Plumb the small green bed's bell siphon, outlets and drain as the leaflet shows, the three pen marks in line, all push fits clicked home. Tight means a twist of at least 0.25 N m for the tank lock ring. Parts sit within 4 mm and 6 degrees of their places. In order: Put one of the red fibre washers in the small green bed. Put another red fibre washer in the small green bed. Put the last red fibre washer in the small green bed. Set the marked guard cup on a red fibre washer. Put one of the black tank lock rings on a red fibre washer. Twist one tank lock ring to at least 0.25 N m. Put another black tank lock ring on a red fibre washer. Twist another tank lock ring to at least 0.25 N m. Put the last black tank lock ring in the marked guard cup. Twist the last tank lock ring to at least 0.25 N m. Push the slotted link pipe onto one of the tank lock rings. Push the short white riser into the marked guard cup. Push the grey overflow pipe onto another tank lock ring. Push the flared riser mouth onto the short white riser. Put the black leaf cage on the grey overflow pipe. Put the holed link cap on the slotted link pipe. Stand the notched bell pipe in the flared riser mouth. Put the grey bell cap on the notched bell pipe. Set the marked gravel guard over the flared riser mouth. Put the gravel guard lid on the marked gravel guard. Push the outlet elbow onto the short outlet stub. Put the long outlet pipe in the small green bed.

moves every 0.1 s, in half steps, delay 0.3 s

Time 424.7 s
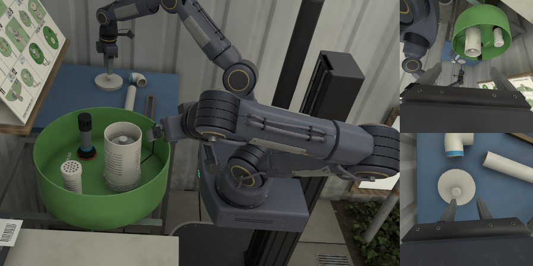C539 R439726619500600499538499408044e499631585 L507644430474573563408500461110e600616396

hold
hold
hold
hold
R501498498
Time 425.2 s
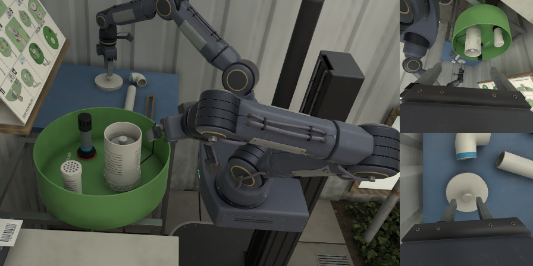C539 R438729621500600500537500407044e497634586 L507644430474573563408500461110e600616396

hold
R501498498
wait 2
R502516499
R502534499
R502542499
R502534501
R502520499
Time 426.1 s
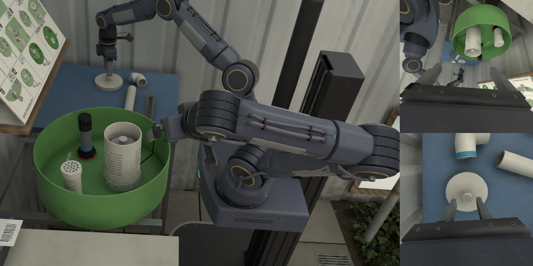C539 R438732621500600500537500407044e496635586 L508644430474573563408500461110e600616396

hold
hold
R502498501
R502498501499500502466
hold
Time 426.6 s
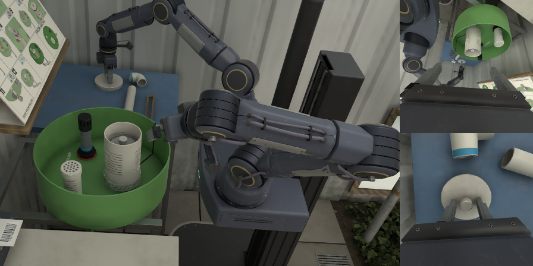C539 R438738621500600500537500407044e495638587 L508644430474573563408500461110e600616396

hold
hold
hold
hold
R501494498
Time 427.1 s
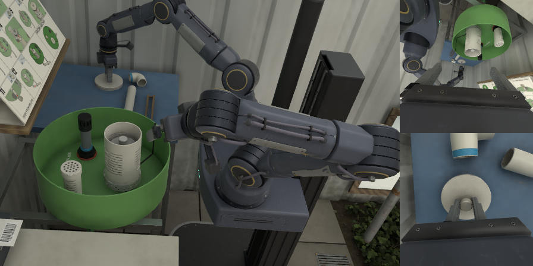C539 R438738621500600500537500407025e496638587 L507644430474573563408500461110e600616396

R504476485
R509454467
R517440440e518436459
R522438419
R525440403
R526444399
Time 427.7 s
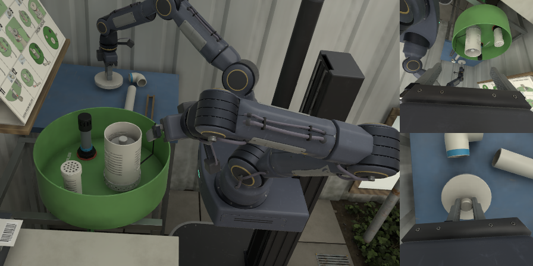C539 R440730614499600500537500407025e498629582 L508644430474573563408500461110e600616396

R528450398
R526454399
R526454399
R526454399
R526452399
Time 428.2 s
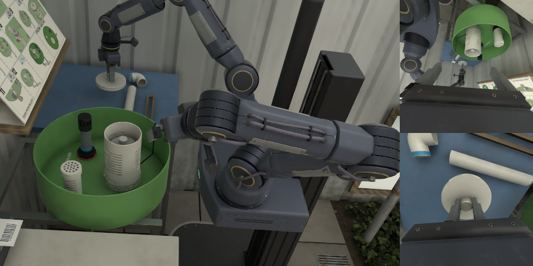C539 R446716587499600500537500407025e508612569 L508644430474573563408500461110e600616396

R526452399
R527452402
R525450401
R525448401
R525446401
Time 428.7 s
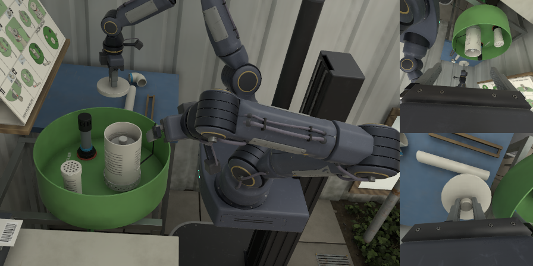C539 R453704560499600500537500407025e518601559 L507644430474573563408500461110e600616396

R527446404
R527446404
R525446401e524486467
R525450403
R526456399
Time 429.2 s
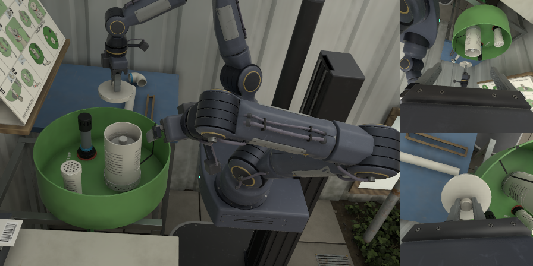C539 R460690534499600500537500407025e528596552 L507644430474573563408500461110e600616396

R528464398
R527474393
R527488393
R526508397
R525524403
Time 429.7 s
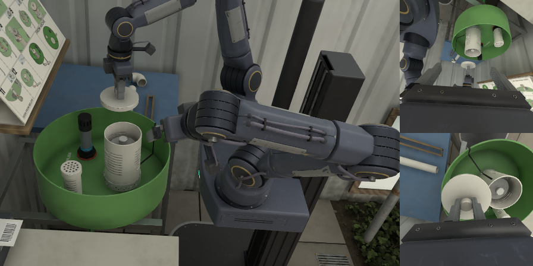C539 R467679506499600500537500407025e531594543 L508644430474573563408500461110e600616396

R519538433
R512542464
R505528489
hold
hold
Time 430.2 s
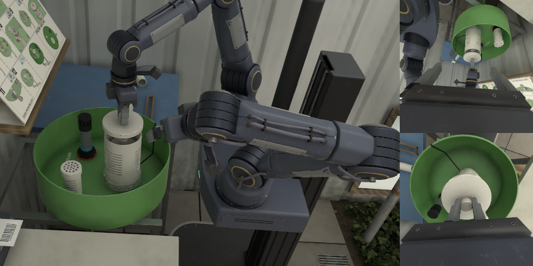C539 R472687485500600500537500407025e528597530 L507644429474573563408500461110e600616396

hold
hold
hold
R501498504
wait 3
R501500502501500498500
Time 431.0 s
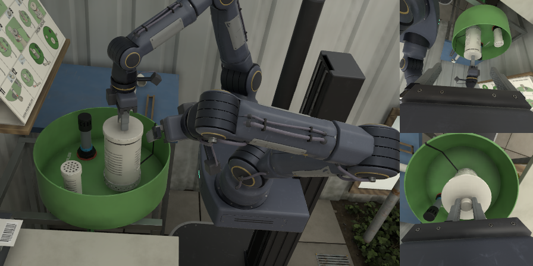C539 R472688485500600500537500407025e528597530 L508644429474573563408500461110e600616396

R501504502
R501512502
R503518503
R503520503
R502518501
R502512501
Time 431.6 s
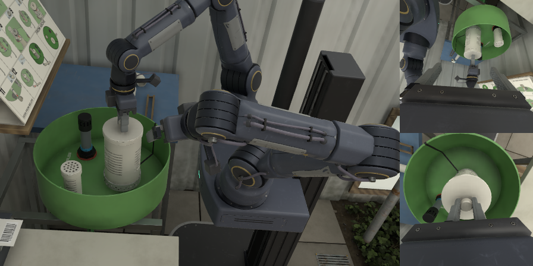C539 R472691485501600500537500407025e527598529 L508644429474573563408500461110e600616396

hold
hold
R501512502
R501522502
R501530502
R501538502
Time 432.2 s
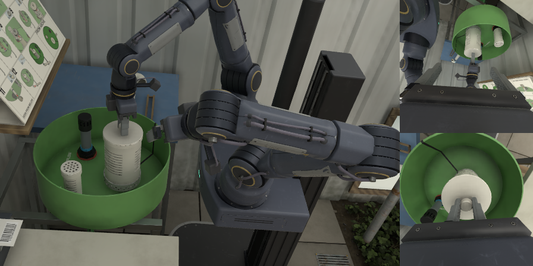C539 R472693485500600500537500407025e526598529 L508644429474573563408500461110e600616396

R501538502
R501536502
R501520502
R501504502
R501500502
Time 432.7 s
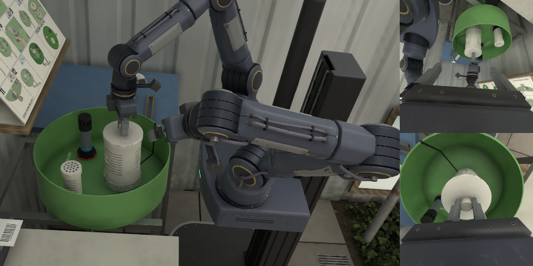C539 R472693485499600499537500407025e526598529 L508644430474573563408500461110e600616396

hold
hold
hold
R503500503501500498515
hold
